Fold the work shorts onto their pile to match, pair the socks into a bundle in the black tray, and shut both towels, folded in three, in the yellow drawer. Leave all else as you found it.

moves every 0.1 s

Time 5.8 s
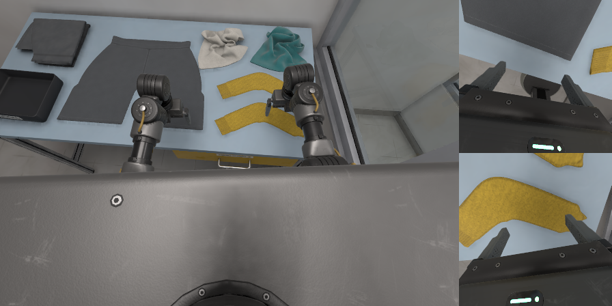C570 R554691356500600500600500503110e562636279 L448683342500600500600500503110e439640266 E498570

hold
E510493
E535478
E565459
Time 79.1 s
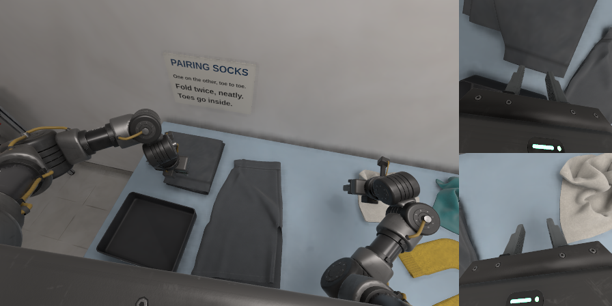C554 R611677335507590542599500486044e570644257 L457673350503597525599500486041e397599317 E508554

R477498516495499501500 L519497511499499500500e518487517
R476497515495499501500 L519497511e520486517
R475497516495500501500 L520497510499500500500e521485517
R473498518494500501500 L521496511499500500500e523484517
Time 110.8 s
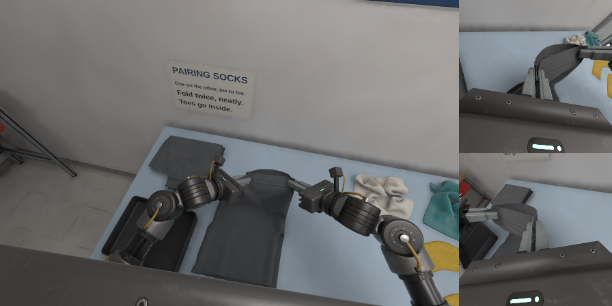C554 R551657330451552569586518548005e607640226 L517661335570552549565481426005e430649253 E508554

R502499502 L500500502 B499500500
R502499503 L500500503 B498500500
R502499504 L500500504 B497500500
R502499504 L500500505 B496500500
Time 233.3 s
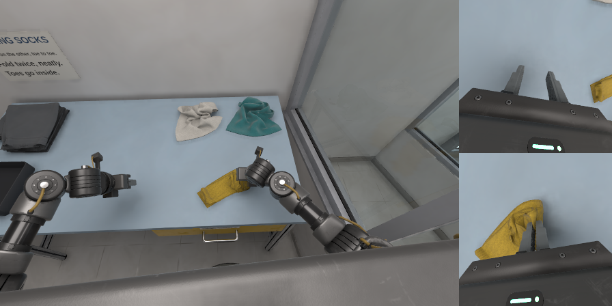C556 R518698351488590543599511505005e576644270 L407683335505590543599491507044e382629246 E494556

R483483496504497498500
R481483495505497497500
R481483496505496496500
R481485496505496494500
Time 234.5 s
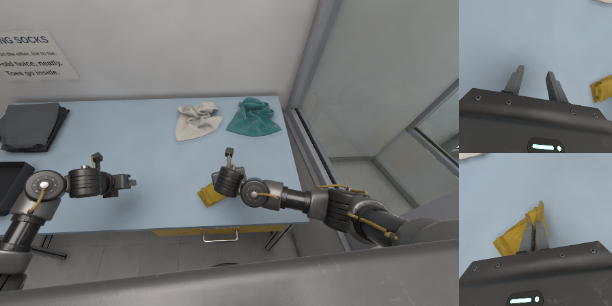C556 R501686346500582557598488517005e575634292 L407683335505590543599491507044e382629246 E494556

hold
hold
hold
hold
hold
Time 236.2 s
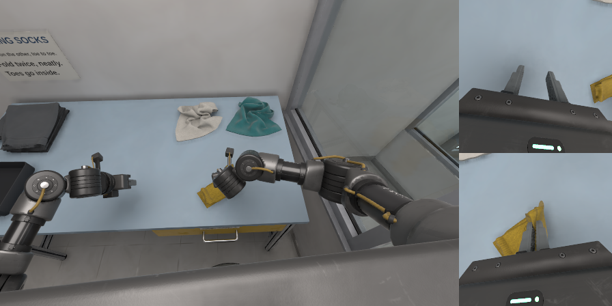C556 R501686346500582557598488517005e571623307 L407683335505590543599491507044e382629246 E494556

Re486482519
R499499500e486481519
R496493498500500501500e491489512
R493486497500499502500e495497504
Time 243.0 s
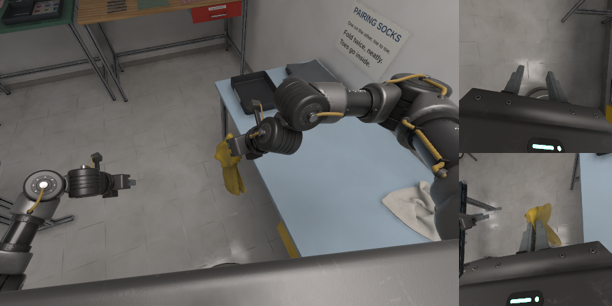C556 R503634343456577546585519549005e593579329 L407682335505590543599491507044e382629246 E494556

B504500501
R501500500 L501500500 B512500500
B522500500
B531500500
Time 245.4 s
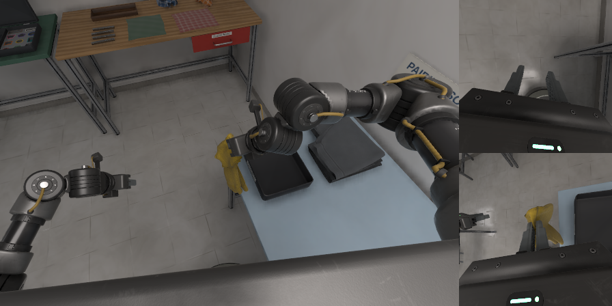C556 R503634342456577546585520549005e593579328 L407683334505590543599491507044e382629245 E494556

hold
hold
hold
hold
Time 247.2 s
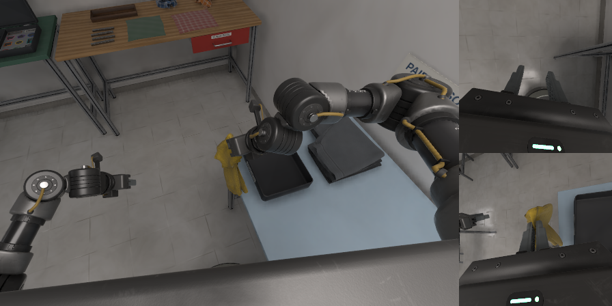C556 R503634343456577546585519549005e593579329 L407682335505590543599491507044e382629246 E494556

R513495506
R518493509
R520494510
R522494511
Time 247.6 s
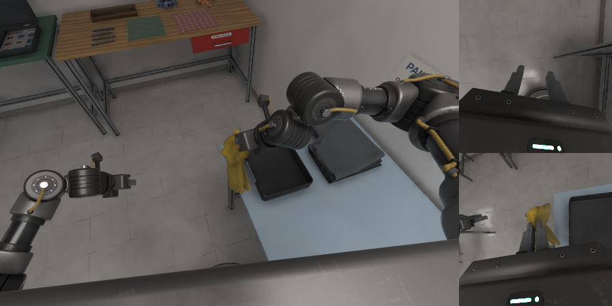C556 R509631346456577546585519549005e600578327 L407682335505590543599491507044e382629246 E494556

R522495512
R524497513
R525500513
R527501514500499500500
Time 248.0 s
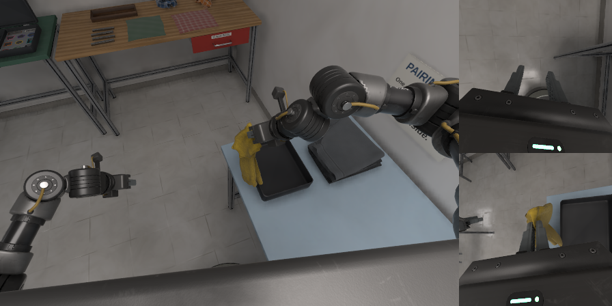C556 R519630351456577546585519549005e612578321 L407683335505590543599491507044e382629246 E494556

R527503515
R527505515500498500500
R524508514500498500500
R520512512500497500500
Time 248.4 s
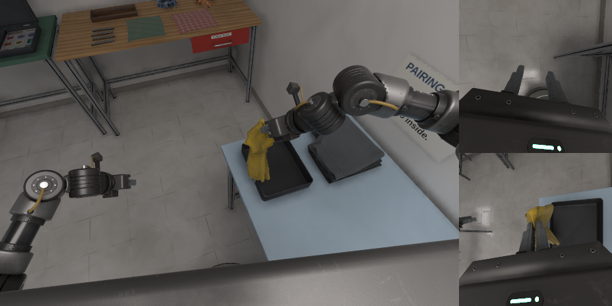C556 R529632357455578545584519551005e622579314 L407682335505590543599491507044e381629246 E494556

R514517510
R509520507499498499500e506506493
R505521504499498499500
R503520502498498499500
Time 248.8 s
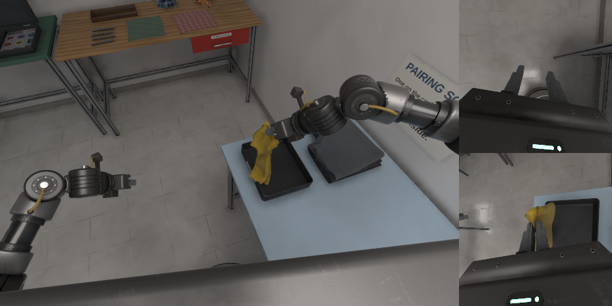C556 R534640360455578542583519553005e624581311 L407683335505590543599491507044e381629246 E494556

R501519501
R500511501499499500500
hold
hold
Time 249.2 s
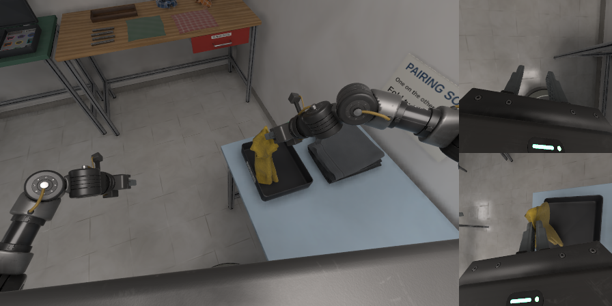C556 R534645360454579540582520554005e624584310 L407683335505590543599491507044e382629246 E494556

hold
hold
hold
hold
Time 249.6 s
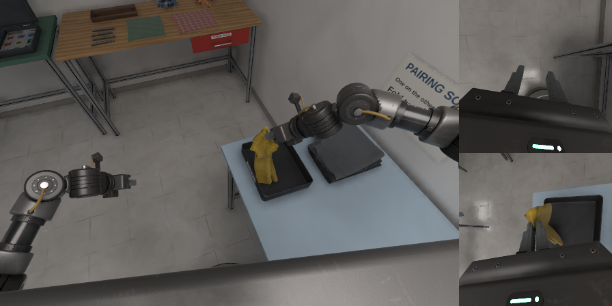C556 R534645360454579540582520554005e624584310 L407683335505590543599491507044e382629246 E494556

hold
hold
hold
hold
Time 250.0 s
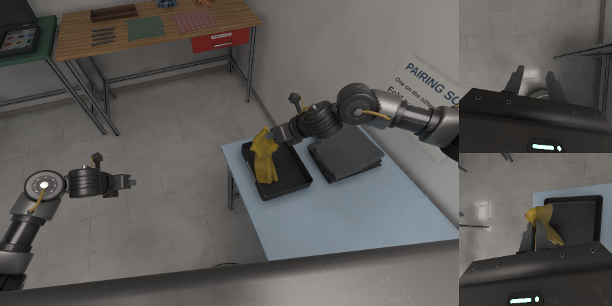C556 R534645360454579540582520554005e624584310 L407683335505590543599491507044e382629246 E494556

R504504503500498499500
R508508506499497499500
R511510508499496499500
R512511508499496499500
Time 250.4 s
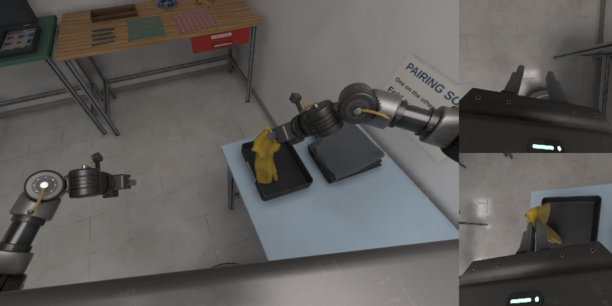C556 R537648362454580538580520556005e625584309 L407683335505590543599491507044e382629246 E494556

R513512508499496498500
R513513509499496498500
R513514510499496498500
R514515510499495498500
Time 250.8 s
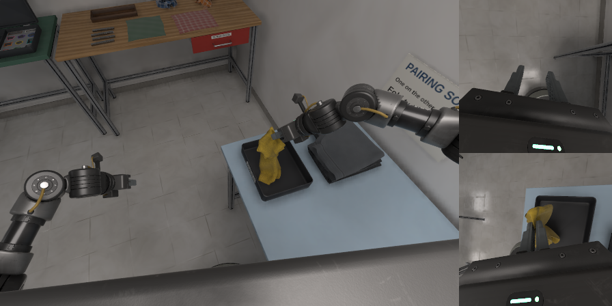C556 R542653366454582534577519560005e625585309 L407683335505590543599491507044e382629246 E494556

R515516511499495498500
R515517511499495498500
R515518512499495498500
R515517512499495498500
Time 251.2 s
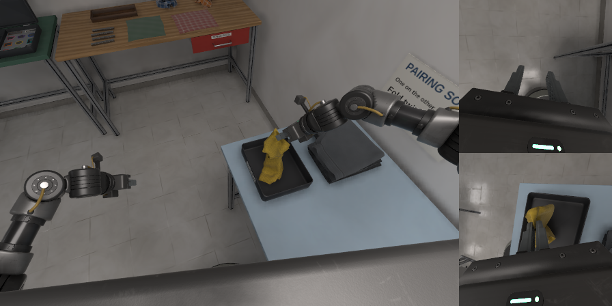C556 R548660371454584529573518566005e624586309 L407683335505590543599491507044e381629246 E494556

R516518512499496497500
R515518511499496497500
R514518511499496497500
R513517511500496497500
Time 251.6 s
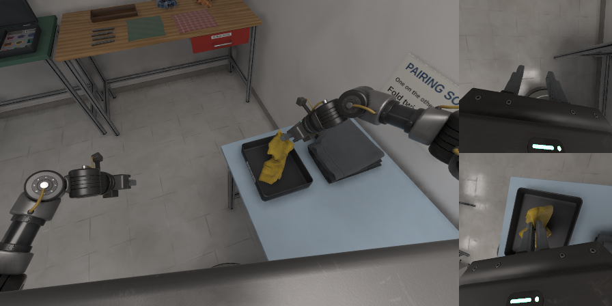C556 R554668376455586525570516570005e620587311 L407683335505590543599491507044e382629246 E494556

R512516510500496497500
R511515509500496498500
R511514509500497498500
R510514508500497498500
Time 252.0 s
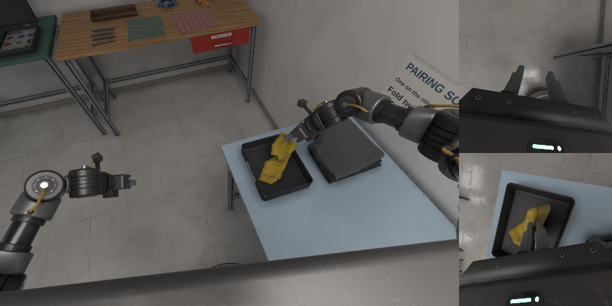C556 R559674379456587523567514573005e616589314 L407683335505590543599491507044e382629246 E494556

R509513507500498497500
R508511507501498498500
R505507505
R503503501500499499500
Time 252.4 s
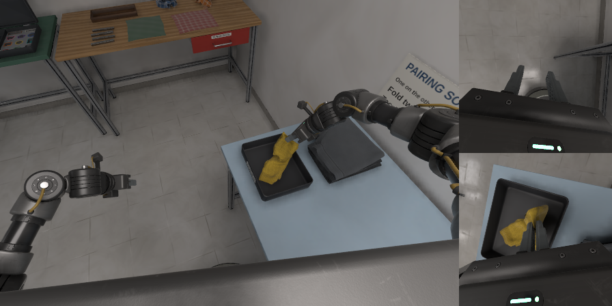C556 R562678382458588522565512575005e613590315 L407683335505590543599491507044e382629246 E494556

hold
hold
hold
hold
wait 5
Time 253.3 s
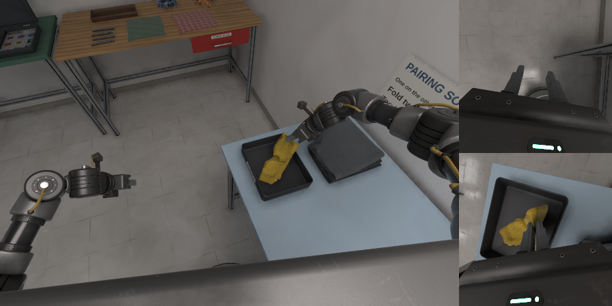C556 R562679382459588521565512575005e613590316 L407683335505590543599491507044e382629246 E494556

R497496496500499501500e504496500
R494492493500499502500e508494498
R493487490500499502500
R492485489500499502500
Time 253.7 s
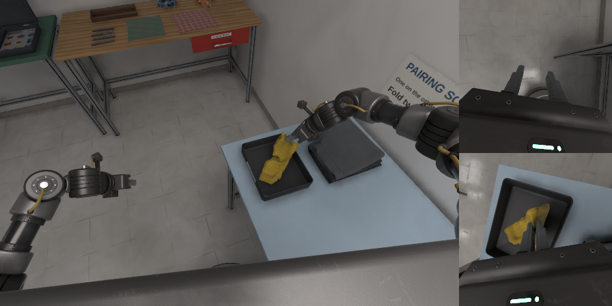C556 R560675379457588521564513576005e616588315 L407682335505590543599491507044e382629246 E494556

R492483489500498502500
R492481490500498502500
R493479493500498502500
R494478495500498503500
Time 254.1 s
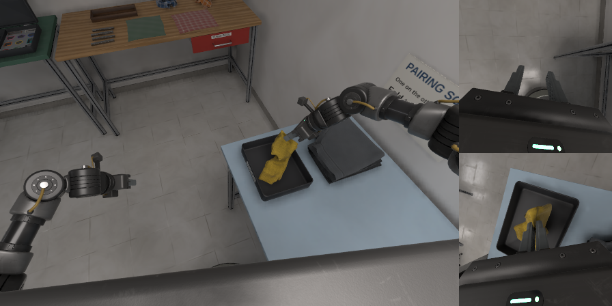C556 R557667376454586520562515577005e620585313 L407682335505590543599491507044e382629246 E494556

R495478497500498503500
R497479498501498503500
R498481499501498502500
R499485499501498502500
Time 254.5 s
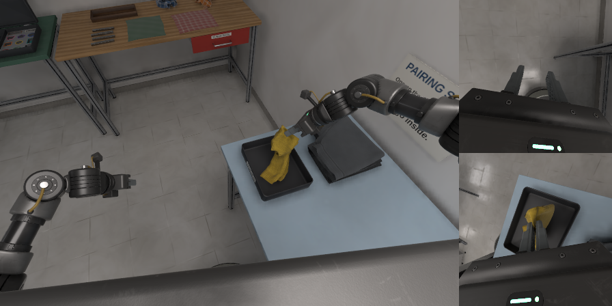C556 R556660375451585520560516579005e623582312 L407682335505590543599491507044e382629246 E494556

R499490500
hold
hold
hold
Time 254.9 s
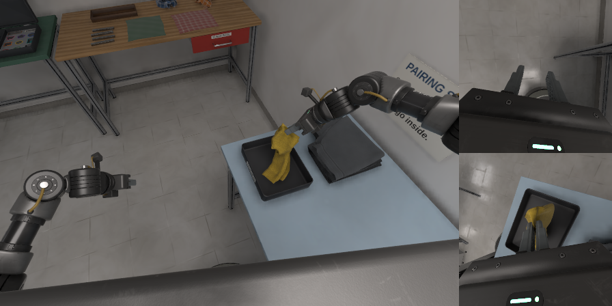C556 R556657375450584520559516579005e624581312 L407682335505590543599491507044e382629246 E494556

hold
hold
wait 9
R498497498
R497493495
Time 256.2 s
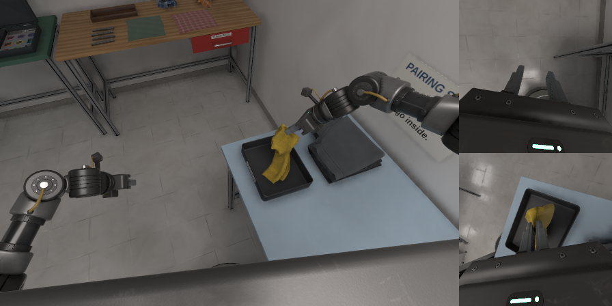C556 R555657375450584520559516579005e624581312 L407682335505590543599491507044e382629246 E494556

R495489494501499501500
R494488494501497501500
R493489496500494501500
R494490499500492501500
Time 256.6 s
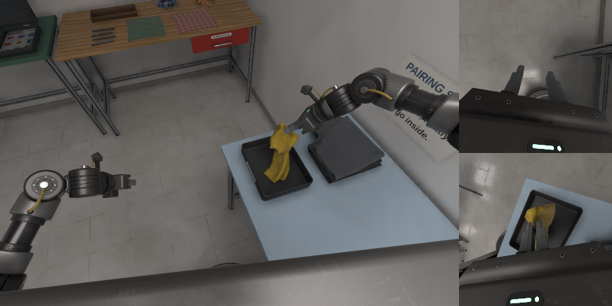C556 R553652373448583519555516582005e625579312 L407682335505590543599491507044e381629247 E494556

R495494503500492500500
R497497507500493500500
R498499505500495500500
hold
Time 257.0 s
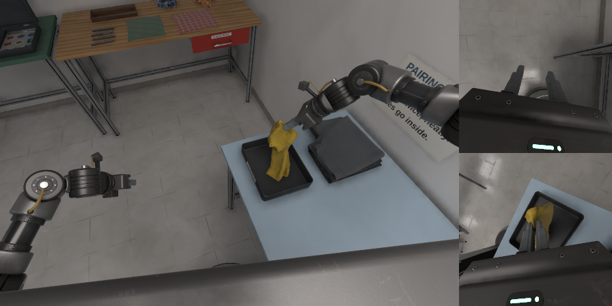C556 R552651374446583514547517587005e622577314 L407682335505590543599491507044e382629246 E494556

hold
hold
hold
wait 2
R500500500
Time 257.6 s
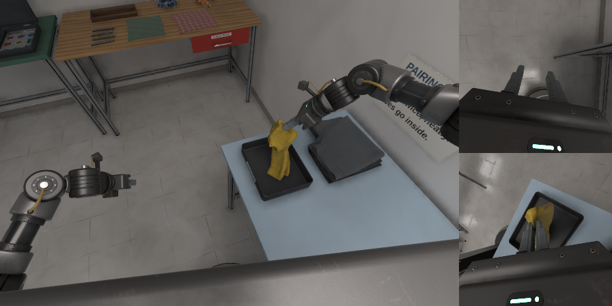C556 R552651374446583514547516587005e622577315 L407682335505590543599491507044e382629246 E494556

R500497499
R501489497501499499500
R501481494502499499500
R501478492502498499500
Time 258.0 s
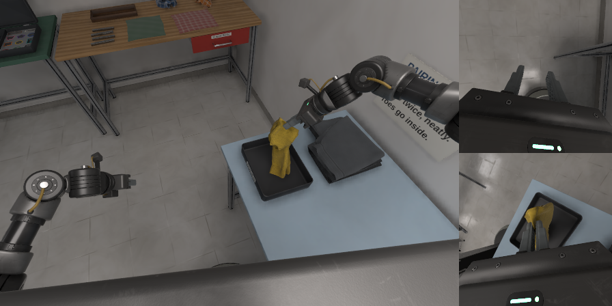C556 R552647373447583515547515587005e623575314 L407682335505590543599491507044e382629246 E494556

R502478489502497499500
R502477487502496498500e511486494
R503479484503496498500e512485494
R504481480504495498500
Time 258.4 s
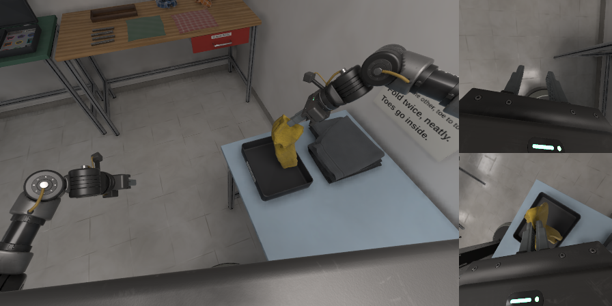C556 R553638368448584515543510590005e628570311 L407682335505590543599491507044e381629246 E494556

R505484474504493498500
R505486470505492498500
R506489467505491499500
R506492465505490499500
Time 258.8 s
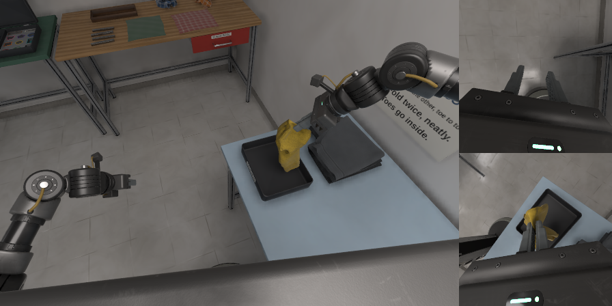C556 R554633359449585516536504593005e635567305 L407682335505590543599491507044e382629246 E494556

R506494465505490499500
R506496464506489499500
R506497464506489500500
R506499464505490500500
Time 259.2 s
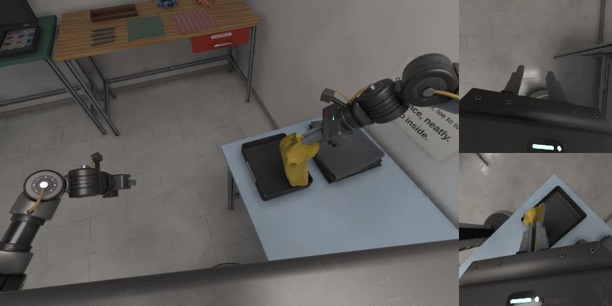C556 R557630343448584516520494598005e643566296 L407682335505590543599491507044e382629246 E494556

R505501465505490500500
R505503468504490500500
R504505470504490500500
R504506471504491500500
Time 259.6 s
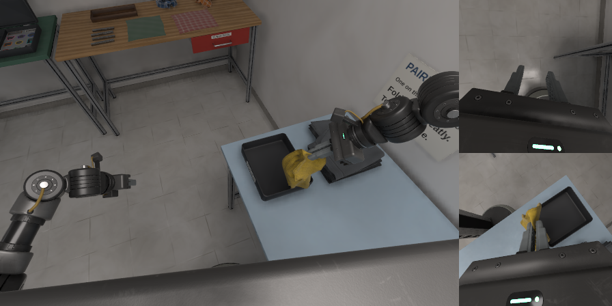C556 R559631331446583514509489599005e648566287 L407682335505590543599491507044e381629246 E494556

R502510475503492500500
R502516483501493500500
R501520490500495500500
R501522495e499505500
